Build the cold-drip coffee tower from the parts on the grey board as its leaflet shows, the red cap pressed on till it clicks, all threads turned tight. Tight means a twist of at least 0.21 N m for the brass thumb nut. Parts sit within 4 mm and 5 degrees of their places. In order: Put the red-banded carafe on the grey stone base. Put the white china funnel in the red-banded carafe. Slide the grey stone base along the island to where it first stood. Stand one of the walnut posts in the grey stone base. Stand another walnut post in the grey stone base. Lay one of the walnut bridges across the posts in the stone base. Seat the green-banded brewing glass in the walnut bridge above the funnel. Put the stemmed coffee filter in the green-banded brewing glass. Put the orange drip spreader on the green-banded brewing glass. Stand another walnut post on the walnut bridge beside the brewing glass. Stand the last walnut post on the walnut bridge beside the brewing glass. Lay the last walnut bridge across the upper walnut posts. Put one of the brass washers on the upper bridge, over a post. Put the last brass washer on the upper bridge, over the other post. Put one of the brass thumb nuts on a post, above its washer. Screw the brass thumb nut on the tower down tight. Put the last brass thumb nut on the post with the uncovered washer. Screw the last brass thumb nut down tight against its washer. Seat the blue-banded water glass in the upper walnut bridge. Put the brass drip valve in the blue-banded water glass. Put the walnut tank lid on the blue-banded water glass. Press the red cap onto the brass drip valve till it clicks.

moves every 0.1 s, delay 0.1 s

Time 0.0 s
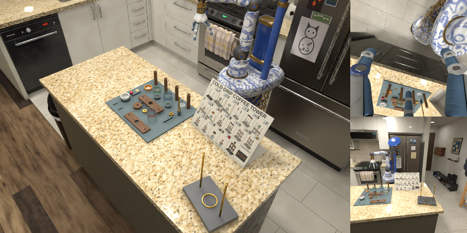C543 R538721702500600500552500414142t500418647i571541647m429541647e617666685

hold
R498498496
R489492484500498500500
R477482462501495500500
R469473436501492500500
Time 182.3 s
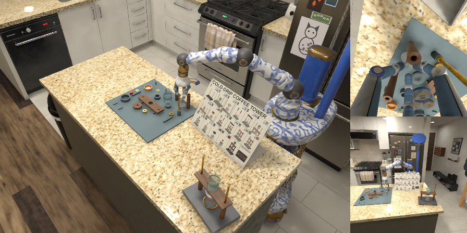C543 R505766588500600500423500437022t500481647i517509646m483509646e582689567

R500513500t500505500i496498500m504498500
Rt500505500
R500501500t500505500i496498500m504498500
Rt500505500i496498500m504498500
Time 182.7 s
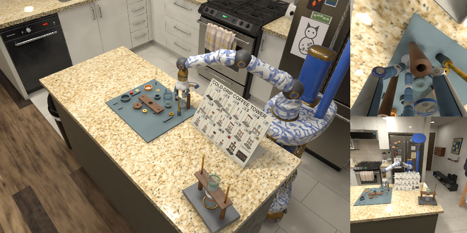C543 R505773589500600499423500437017t500484647i515508647m485508647e581692568

Rt500505500i496498500m504498500
Rt500505500i496497500m505497500
Rt500502499i498499499m502498499
Rt500505497i494496496m506496496
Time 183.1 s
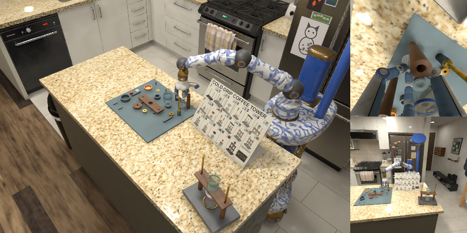C543 R505773589500600499423500437009t500489648i511507647m489507647e581692568

R500499500t500507496i491495494m509494494
R500491500t500507496
R500483500m508495495
R500478500i493496496
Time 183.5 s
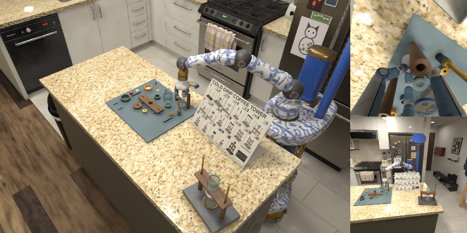C543 R505772589500600499423500437007t500490647i510506646m489506647e582691568

R500478500
R500477500
R500476500
R499473501
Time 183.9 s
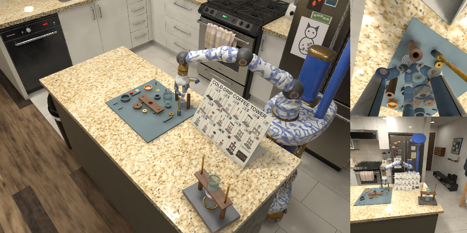C543 R505763589500600499423499437007t500490646i510506646m489506646e583689568

R498469501
R497462501500499500500
R497457499500497500500
R498461492500494500500
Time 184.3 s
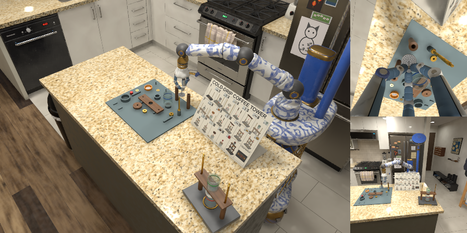C543 R504749589500600500423499436007t500490646i510506646m489506646e583688568

R502469482500490499500
R509476466500486499500
R516480453500484500500
R523485444500482500500i493495496m509496496
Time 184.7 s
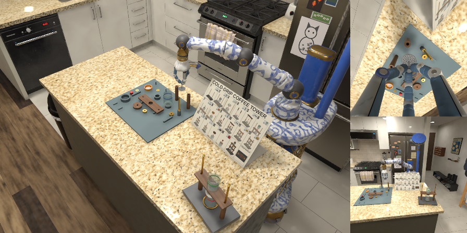C543 R505737584500600500430500429007t500490646i510506646m489506646e584686565

R527488441500480500500
R529491440500479499500
R531493441500479499500
R532494442500479499500
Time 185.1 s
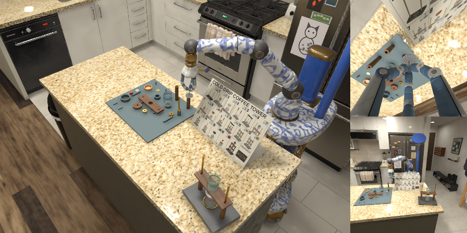C543 R516731557500600500455500411007t500490646i510506646m489506647e597670554

R533495443500479500500
R535496443500478500500
R537497443499478499500
R537498445499478499500
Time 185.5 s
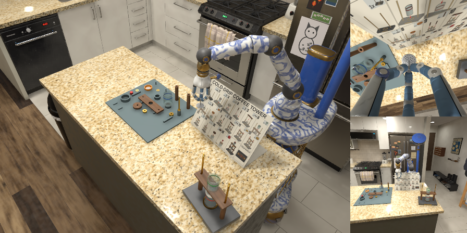C543 R529729533499600501485500401007t500490646i510506646m489506647e609661547

R538498447500478499500
R540499448500478499500
R542500448500478499500
R544501450499478499500
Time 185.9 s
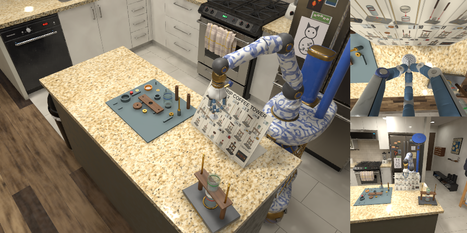C543 R545728510500600501517501401007t500490646i510506646m489506647e619656542

R545501452499478499500
R548501454500478499500
R550502456500479499500
R552502459499480499500
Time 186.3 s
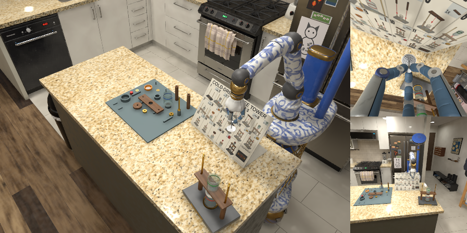C543 R561729492500600501544500410007t500490646i510506646m489506647e626653539

R554502462499481499500
R556502465500482499500
R559503468500482499500
R561502472499484499500
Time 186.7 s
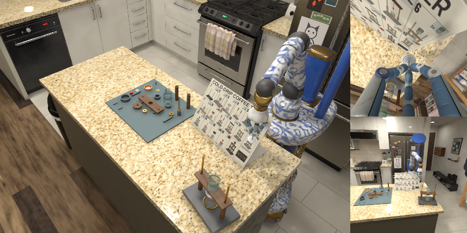C543 R586730473500600501570500429007t500490646i510506646m489506647e633652536

R561500476499486499500
R557498481500488499500
R550498484500490499500
R538498489500494499500
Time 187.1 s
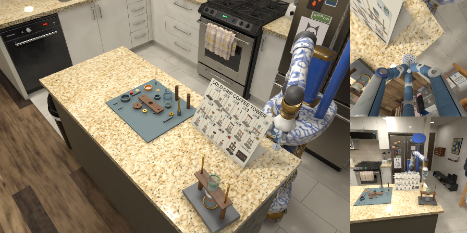C543 R608731463501600501582500443007t500490646i510506646m489506647e639651535

R526498493500497500500
R514498496
hold
R500500500499500499500
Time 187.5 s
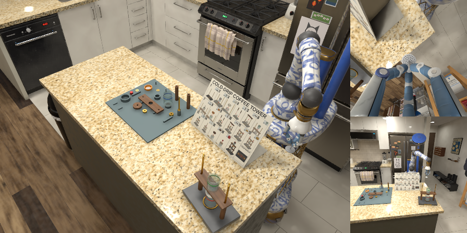C543 R623730458500600501587500450007t500490646i510506646m489506647e642650535

hold
hold
hold
B500501498
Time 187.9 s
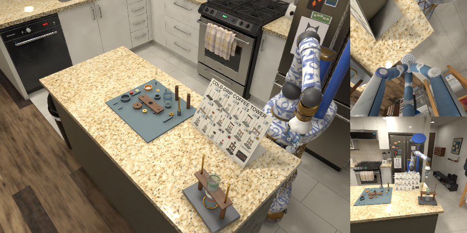C543 R623730458501600500587499450007t500490646i510506646m489506647e642650535

B499504495
B497508491
B496512487
B495515482
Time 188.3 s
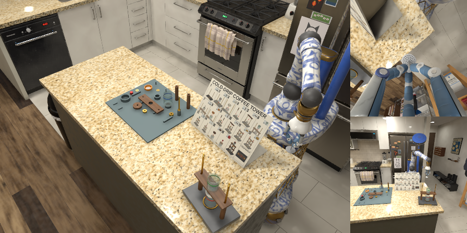C543 R623730458501600500586499449007t500490646i510506646m489506647e643650534

B494517478
B493521475
B493524472
B492527468
